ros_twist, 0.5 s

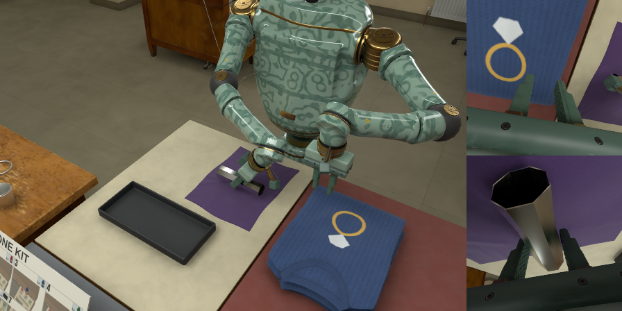R 460 -1 35, 0 -53 -85, 100 1 -1, 43. L 477 278 174, 0 0 -100, 2 -100 0, 30. Base. Camera 1224 511 898, -63 -44 -64, -57 82 0

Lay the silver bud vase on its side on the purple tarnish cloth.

right_twist: {linear: {x: 0.001, y: 0.002, z: -0.018}, angular: {x: 0.00, y: 0.00, z: 0.00}}
right_gripper: {position: 0.039}
left_twist: {linear: {x: 0.000, y: 0.000, z: 0.000}, angular: {x: 0.00, y: 0.00, z: 0.00}}
left_gripper: {position: 0.030}
cmd_vel: {linear: {x: 0.000, y: 0.000}, angular: {z: 0.000}}
